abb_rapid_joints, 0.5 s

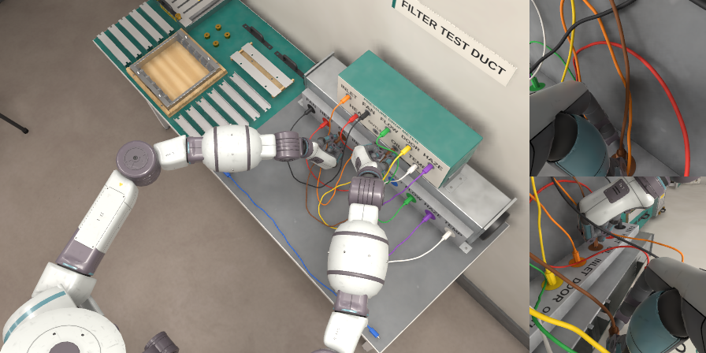R joints 132 23 -90 60 88 -35 -75, 1110 -52 212, 86 -14 -49, 5 98 -19, 1, tips 20 43 153, 25 71 156, 9 56 79. L joints 130 28 -105 66 81 -32 -80, 1093 137 52, 88 24 -41, 1 85 52, 0, tips 21 -44 153, 24 -73 155, 9 -56 79. Torso joints 268. Base. Camera 546 -370 1479, 18 37 -91, 75 -65 -12
T_ROB_R: MoveAbsJ [132.4,23.4,-89.5,60.3,88.1,-35.4,-75.0], vmax, fine, tool0;
T_ROB_R: g_MoveTo 0.5;
T_ROB_R: Set_thumb [19.7,42.7,153.4];
T_ROB_R: Set_index [24.5,71.1,155.6];
T_ROB_R: Set_middle [8.9,56.1,78.6];
T_ROB_L: MoveAbsJ [130.4,27.7,-104.6,65.6,80.7,-31.7,-79.7], vmax, fine, tool0;
T_ROB_L: g_MoveTo 0.1;
T_ROB_L: Set_thumb [21.2,-43.6,152.8];
T_ROB_L: Set_index [24.3,-72.7,154.6];
T_ROB_L: Set_middle [9.0,-55.6,78.6];
Set_torso [268.1];
Set_base [0.0,0.0,0.0];

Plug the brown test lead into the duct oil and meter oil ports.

T_ROB_R: MoveAbsJ [132.2,23.2,-89.4,59.7,88.5,-35.3,-75.6], vmax, fine, tool0;
T_ROB_R: g_MoveTo 0.0;
T_ROB_R: Set_thumb [23.7,65.3,145.4];
T_ROB_R: Set_index [28.3,47.5,146.2];
T_ROB_R: Set_middle [8.9,56.1,78.8];
T_ROB_L: MoveAbsJ [130.2,27.6,-104.5,65.2,80.9,-31.6,-80.1], vmax, fine, tool0;
T_ROB_L: g_MoveTo 0.0;
T_ROB_L: Set_thumb [23.1,-63.7,145.8];
T_ROB_L: Set_index [27.3,-52.4,147.4];
T_ROB_L: Set_middle [9.0,-55.6,78.9];
Set_base [0.2,0.0,0.0];
